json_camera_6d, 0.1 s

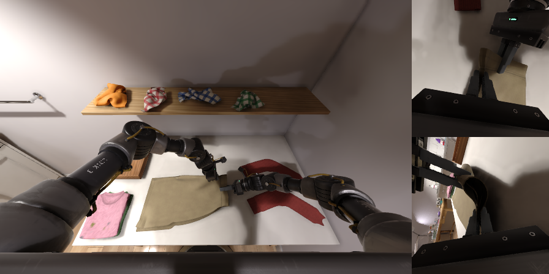R 95 299 791, -90 29 33, 36 5 93, 5. L 63 231 791, 37 61 70, 3 75 -67, 8. Base. Head 0 48. Camera 1609, 0 -67 -74
{"right": {"position": [0.095, 0.299, 0.791], "rotation": [-0.256, -0.955, 0.152, 0.355, 0.053, 0.933], "gripper": 0.005}, "left": {"position": [0.063, 0.231, 0.791], "rotation": [0.927, -0.271, -0.258, 0.033, 0.745, -0.666], "gripper": 0.008}, "base": [0.000, 0.000, 0.000], "head": [-0.001, 0.839]}

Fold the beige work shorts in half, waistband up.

{"right": {"position": [0.095, 0.299, 0.791], "rotation": [-0.256, -0.955, 0.151, 0.353, 0.053, 0.934], "gripper": 0.000}, "left": {"position": [0.063, 0.231, 0.791], "rotation": [0.927, -0.277, -0.252, 0.041, 0.745, -0.666], "gripper": 0.020}, "base": [0.000, 0.000, 0.000], "head": [0.001, 0.838]}
